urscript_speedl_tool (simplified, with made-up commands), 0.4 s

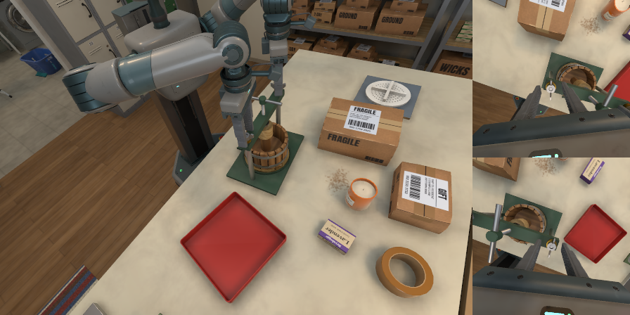R -43 484 456, 0 100 0, -31 0 -95, 53. L 69 484 662, 0 100 0, -6 0 -100, 54. Base. Camera 731, -11 78 61, 99 14 0

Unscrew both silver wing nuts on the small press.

right: speedl(in_tool([-0.004, 0.022, -0.015, 0.00, 0.00, 0.15]), a=5)
right: rq_move(148)
left: speedl(in_tool([-0.005, 0.020, -0.013, 0.00, 0.00, 0.16]), a=5)
left: rq_move(146)
set_base([0.000, 0.000, 0.000])
